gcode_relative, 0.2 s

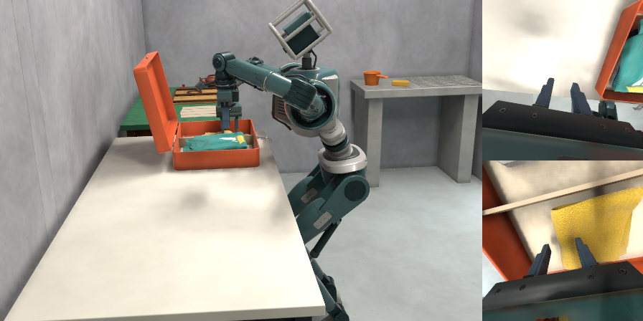R 333 -232 45, 0 0 -100, 100 1 0, 48. L 353 322 222, 0 -1 -100, -9 -100 1, 34. Base. Camera 375 2186 688, -3 -95 -31, -100 5 -3

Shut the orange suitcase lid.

T1 G91 G1 X-0.2 Y0.2 Z22.3 A0.0 B0.0 C0.0 S54.2
